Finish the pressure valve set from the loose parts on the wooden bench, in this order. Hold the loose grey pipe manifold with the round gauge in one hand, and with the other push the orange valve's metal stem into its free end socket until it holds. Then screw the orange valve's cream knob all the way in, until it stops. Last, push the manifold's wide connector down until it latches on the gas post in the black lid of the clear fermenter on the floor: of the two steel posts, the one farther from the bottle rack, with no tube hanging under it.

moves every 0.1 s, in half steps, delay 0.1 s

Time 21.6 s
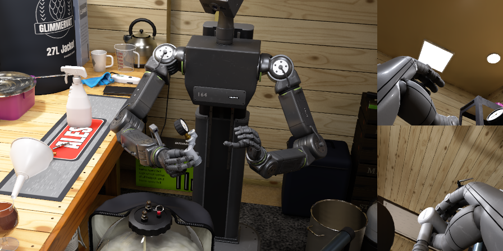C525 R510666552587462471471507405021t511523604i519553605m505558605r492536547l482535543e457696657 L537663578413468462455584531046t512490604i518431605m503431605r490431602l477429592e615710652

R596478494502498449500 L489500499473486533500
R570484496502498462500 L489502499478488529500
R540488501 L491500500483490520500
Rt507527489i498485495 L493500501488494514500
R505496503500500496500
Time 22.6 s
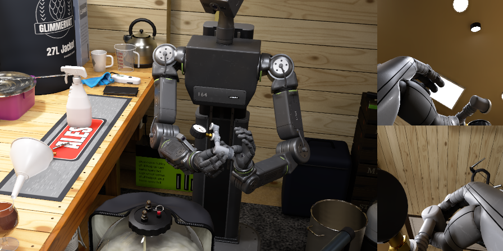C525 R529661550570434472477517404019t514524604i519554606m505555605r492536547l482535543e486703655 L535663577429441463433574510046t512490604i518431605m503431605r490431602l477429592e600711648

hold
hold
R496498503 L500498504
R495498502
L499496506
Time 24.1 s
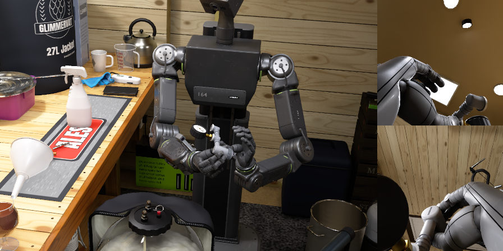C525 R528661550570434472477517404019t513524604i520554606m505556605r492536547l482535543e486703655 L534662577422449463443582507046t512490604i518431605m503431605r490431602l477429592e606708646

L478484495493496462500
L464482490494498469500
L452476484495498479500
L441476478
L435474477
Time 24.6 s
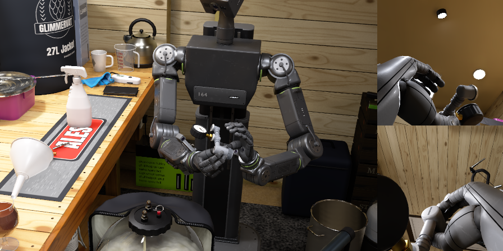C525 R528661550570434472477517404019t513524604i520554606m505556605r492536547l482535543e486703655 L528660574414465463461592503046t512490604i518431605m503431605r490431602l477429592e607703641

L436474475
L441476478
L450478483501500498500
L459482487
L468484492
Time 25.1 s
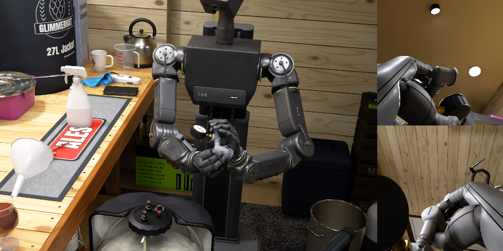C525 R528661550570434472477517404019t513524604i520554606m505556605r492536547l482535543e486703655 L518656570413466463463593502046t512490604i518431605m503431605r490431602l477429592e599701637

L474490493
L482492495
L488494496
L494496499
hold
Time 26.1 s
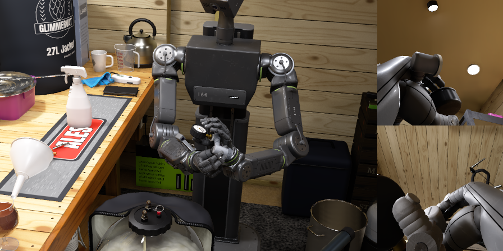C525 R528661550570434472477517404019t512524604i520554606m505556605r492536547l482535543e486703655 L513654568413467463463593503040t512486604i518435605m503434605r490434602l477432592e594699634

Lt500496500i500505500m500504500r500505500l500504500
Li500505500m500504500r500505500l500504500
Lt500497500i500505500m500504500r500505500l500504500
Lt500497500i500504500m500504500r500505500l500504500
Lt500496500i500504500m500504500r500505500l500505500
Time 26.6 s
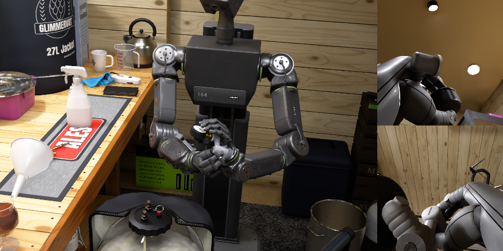C525 R528661550570434472477517404019t512524604i520554606m505556605r492536547l482535543e486703655 L513654568413467463463593503028t512481604i518442605m504440605r490441602l477438592e594699634

Li500505500m500504500r500505500l500505500
Lt500496500m500504500r500505500l500505500
Lt500496500i500505500m500504500r500505500l500505500
Lt500498500i500505500m500504500r500505500l500505500
Lt500501500i500505500m500504500r500500499l500505500
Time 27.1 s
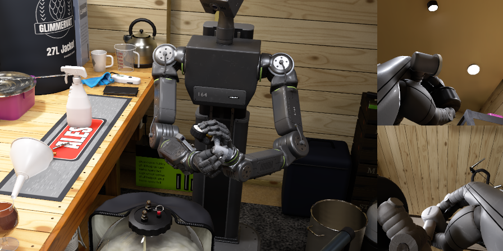C525 R528661550570434472477517404019t512524604i520554606m505556605r492536547l482535543e486703655 L513654568413467463463593503019t512478605i518448605m504445605r489448603l477445592e594699634

Li500499500m500504501l500505500
Lt500497499i500502499m500499500r500501499l500505500
Lt502482495i500508497m500502498r500501500
Lt503470489i499516494m500506496r500502500
Lt505463483i499520492m500510496r501504499
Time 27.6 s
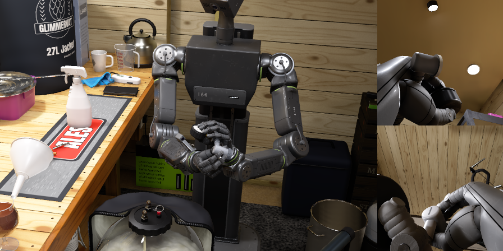C525 R528661550570434472477517404019t512524604i520554606m505556605r492536547l482535543e486703655 L513654568413467463463593503018t512478604i518450605m503447605r489448602l477452592e594699634

Li498520491r501505498
Li500521490r501506498
Lm501510496
Lt504466483r500505498
Li498520491
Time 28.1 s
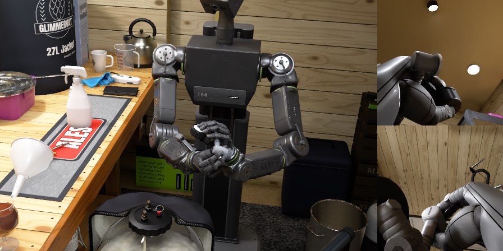C525 R528661550570434472477517404019t512524604i520554606m505556605r492536547l482535543e486703655 L513654568413467463463593503015t513476604i518450605m503447605r490449602l477453592e594699634

hold
Rt502519494i499488496m499491496
Rt501507499i500496499m500497499
Rt500499500i500501500m500501500
Rt500499500i499502500m500502500
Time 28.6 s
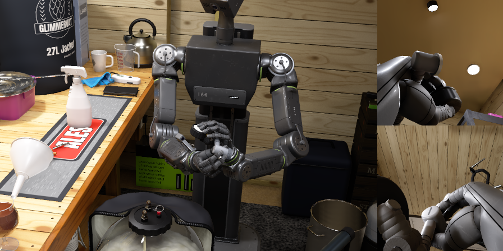C525 R528661550570434472477517404020t512522604i520554606m505556605r492536547l482535543e486703655 L513654568413467463463593503015t513476604i520450606m504447605r490449602l477453592e594699634

Rt500499499i499502500m500502500
Rt500499500i500502500m500503500
Rt500495500i500507500m500506500r500499501l500499501
Rt500489500i500512499m500512500r500498503l500500502
Rt501487500m500509500r500499505l500499503
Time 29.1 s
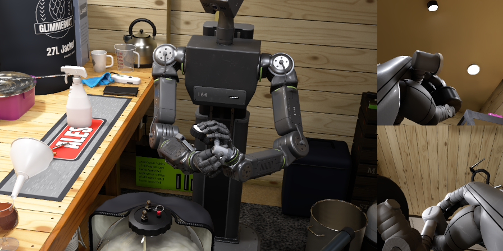C525 R528661550570434472477517404029t512519604i520560606m505561605r492535547l481535543e486703655 L513654568413467463463593503015t514476604i520450606m504447605r490449602l477453592e594699634

Rt501489500i500506500m500505500r500499504l501498504 Lt502466484i497521490
Rt501492500l501498504
Rt501496500r500500502l500500503
R498498504r500500502l500500502
R493502505t502500500
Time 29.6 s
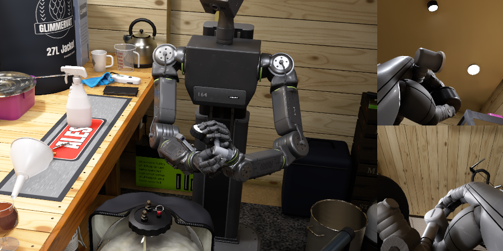C525 R528661550570434472477517404049t512506604i519568606m505568605r492534552l482533548e486703655 L513654568413467463463593503015t513476604i517449606m504448605r489450601l477453592e594699634

R486510509t502501501r500500502e486504504
R475522514t502502501l500500501e477510510
R463532519t503502501r500500502e473516517
R455540521t503503500
R452542522
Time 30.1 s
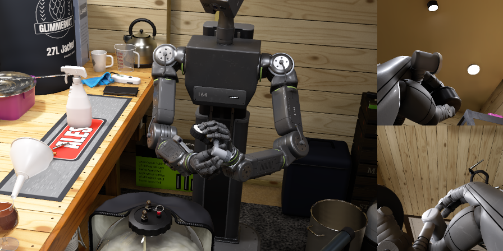C525 R525663551570434471477517404048t512508605i519568606m505568605r492534555l482533550e483705657 L513654568413467463463593503015t514476604i517449606m504448605r489450601l477453592e594699634

R460536520t502503500
R469528515t500501500
R481516510t499501500
Rt498500500
Lt501466484i500522490
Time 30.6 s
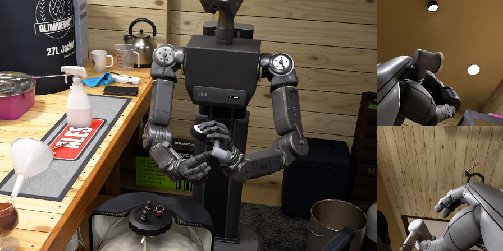C525 R518670554570434471477517404045t514511605i519568606m505568605r492534556l482533550e480708661 L513654568413467463463593503015t514476604i517449606m504448605r489450601l477453592e594699635

hold
hold
R500496504 L501496503
R500488504e501490498 L501488503e496488498
R500472504e501474498 L501472503e496474498
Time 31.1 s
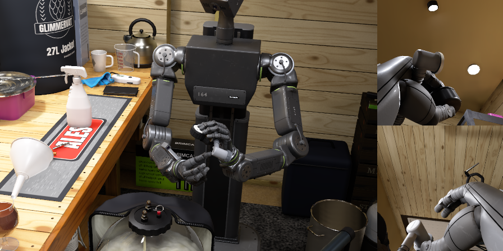C525 R517670554570434471477517404045t513511605i519568606m505568605r492534556l482533550e480708661 L513654568413467463463593503015t513476604i517450606m504448605r489450601l477453592e594699634

R501454503e502456496 L500452504e496456498
R501436503e498442495 L500436504e497442496
R501426503e497436494 L500426504e498436495
R499432502e498436495 L499432502t500466484r501503499e497436496
R499436502e500438496 L499436502e497438496
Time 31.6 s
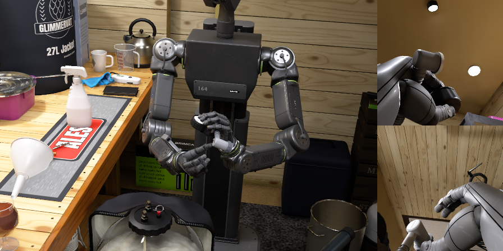C525 R518661554570434471477517404045t513511605i519568606m505568605r492534556l482533550e479699661 L513644568413467463463593503015t513476604i517450606m504448605r489450601l477453592e594690634

R499442502e501440498 L499442502e496440498
R498446504e504442500 L500446504e498440499
R500460504e508450502 L500460504e497448501
Re509468500
hold
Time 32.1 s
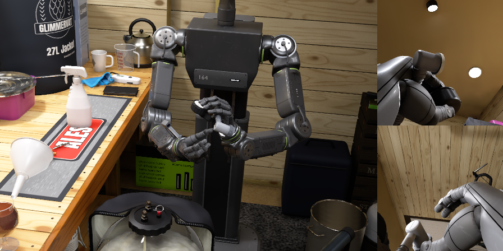C525 R517652554570434471477517404045t513511605i519568606m505568605r492534556l482533550e479690661 L513635568413467463463593503015t513476604i517450606m504448605r490450601l477453592e594681634

hold
hold
hold
hold
hold
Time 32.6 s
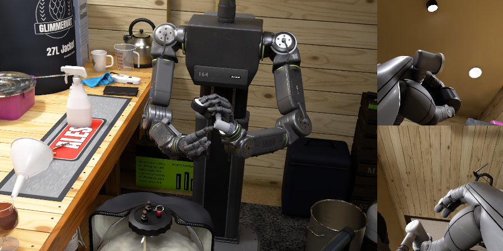C525 R517651554570434471477517404045t513511605i519568606m505568605r492534556l482533550e480689662 L513634568413467463463593503015t512476604i517450606m504448605r490450601l477453592e594679635

Rt500498500i500503500m500496499
Rt500491501i498510501m499483491
Rt500484500i495517500m499472475
Rt500482498i494517498m500475466
Rt500487497i495511497m501485468
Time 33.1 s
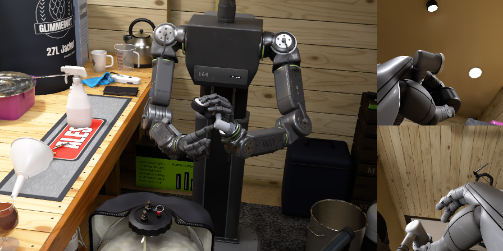C525 R517651554570434471477517404050t512503606i518578607m504551596r492534556l482533550e480689662 L513634568413467463463593503015t512476604i517450606m504448605r490450601l477453592e594679635

Rt500493498m501495481
hold
Rm500500497
hold
Rm500500499
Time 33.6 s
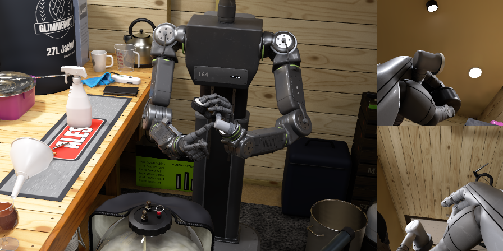C525 R518650554570434471477517404059t512490603i513586605m505537563r492534556l482533550e480688662 L513634568413467463463593503015t512476604i517450606m504448605r490450601l477453592e594679635

R494498506500498504500t500511501i500494500
R485498510502496510500t500515501i500488500
R469500520502492522500t500508502i500495501
R450502530505486534500t500516501i500487501m500500498r500500498l501500499
R427504545507480551500t500503500i500497500m500499500r499500500l501500500
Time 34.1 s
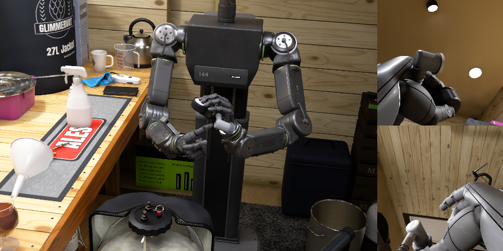C525 R515651556574439473478517404044t512501605i513578606m505537562r492534556l482533550e470687662 L513634568413467463463593503015t512476604i517450606m504448605r490450601l477453592e594679635

R404510558510474566500t500507500i500492500m500500499r500500499
R388514567511476578500t501515498i501485498m500500498r500500498l500500498
R379518574512478581500t500498500i500501500m500500501r500500501l500500501
R374520580511484583500t500495499i500506499m500500501r500500501
R371522586509490582500l500500501
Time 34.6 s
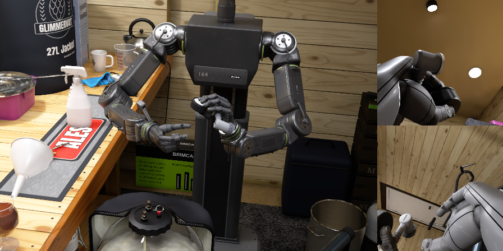C525 R498654566596477483485514402026t513513605i513566606m505536561r492534554l482533549e433667669 L512634568413467463463593503015t512476604i517450606m504448605r490450601l477453592e594679635

R369524589506496582500
R367526593504502579500t500498500i500501500
R371528595503508576500 Lt500466484r500503499
R376530593502512569500
R381532593502518564500
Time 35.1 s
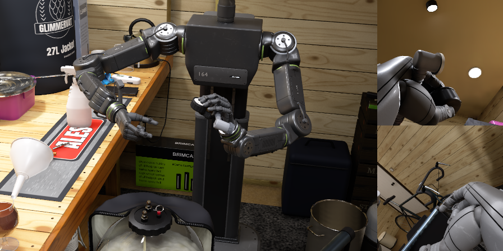C525 R476660581596523483480510402038t512505604i513574605m505536562r492534555l482533550e417650683 L512634568413467463463593503015t512476604i517450606m504448605r490450601l477453592e594679634

R381534596502524560500
R383536597502528556500
R386536596503530549500
R387540594505534546500
R386542596509538543500
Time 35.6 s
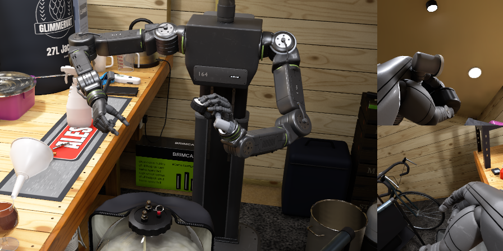C525 R450669599574559469462500408038t512505604i513574605m505536562r492534555l482533550e409634710 L512634568413467463463593503015t511476604i517450605m504448605r489449602l477453592e594679634

R389544595511542540500
R391542594513546536500
R394544593514548533500
R391546594515552531500
R389550595521556529500
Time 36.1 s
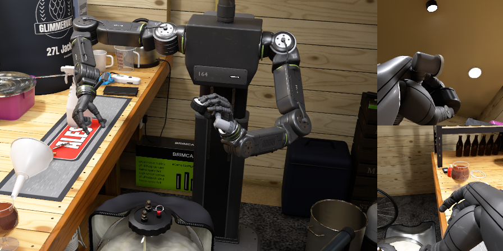C525 R430677615550576458440495420038t512505604i513574605m505536562r492534555l482533550e410627724 L512634568413467463463593503015t511476604i517450605m504448605r489449602l477453592e594679634

R386552596525558525500e513484552
R387552594529560522500
R391552591532560517500
R393554591535562514500
R391556591540564510500
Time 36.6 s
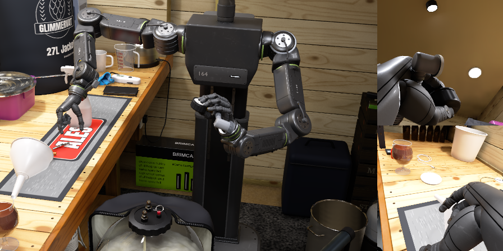C525 R407687632521588458416494446038t512505604i513574605m505536562r492534555l482533550e413623734 L512634568413467463463593503015t511476604i517450605m504448605r489449602l477453592e594679634

R395554587543562509500 Lt503466485
R402550582543558505500
R420542566537550504500
R439532551530538502500
R461522536522526501500
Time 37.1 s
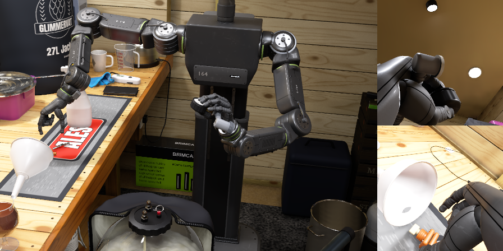C525 R387698648503597476402499480038t512505604i513574605m505536562r492534555l482533550e412623732 L512634568413467463463593503015t511477605i517450605m504448605r489449602l477453592e594679634

hold
hold
hold
hold
hold
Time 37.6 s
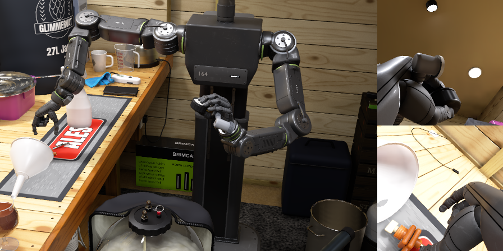C525 R382701653501599486400500491038t512505604i513574605m505536562r492534555l482533550e411624730 L512634568413467463463593503015t511477605i517450605m504448605r489449602l477453592e594679634

hold
hold
hold
R504498500
hold
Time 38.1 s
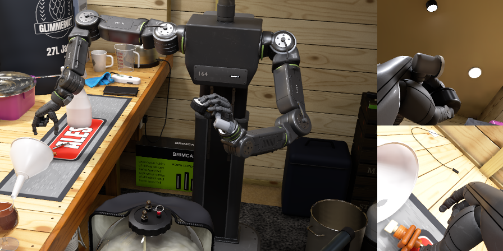C525 R382701653501599486400500491038t512505604i513574605m505536562r492534555l482533550e411625730 L512634568413467463463593503015t511477605i517450605m504448605r489449602l477453592e594679634

hold
hold
R503506499 Lt504466484
R504516497
R505532491499500502500
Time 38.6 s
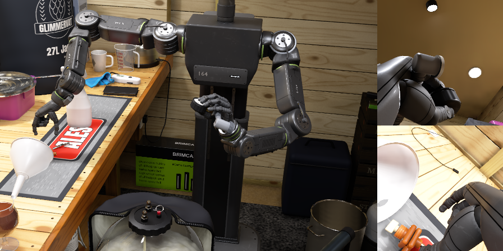C525 R382701652501599486400500491038t512505604i513574605m505536562r492534555l482533550e411625729 L512634568413467463463593503015t512477605i517450605m504448605r489449602l477453592e594679634

R505546487
R504558484
R505562482497502501500
R503562486
R504556488
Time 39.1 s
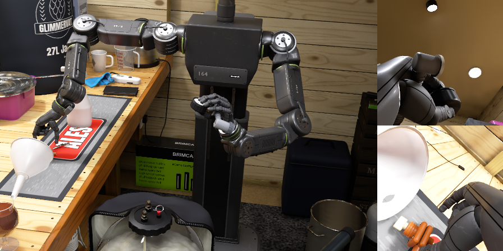C525 R383711650501599485400499492038t512505604i513574605m505536562r492534555l482533550e410629723 L512634568413467463463593503015t512477605i517450605m504448605r489449601l477453592e594679634

R505546491
R503538495
R504528497
R501518498
hold
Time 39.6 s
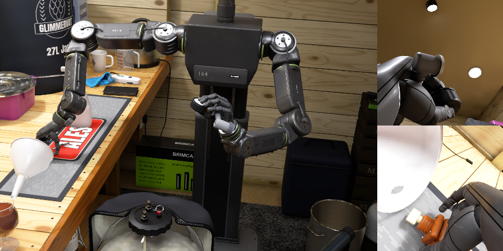C525 R383719648500599485400499492038t512505604i513574605m505536562r492534555l482533550e409633719 L512634568413467463463593503015t512477605i517450605m504448605r489449601l477453592e594679634

hold
hold
hold
Rt500505500i500495500
hold
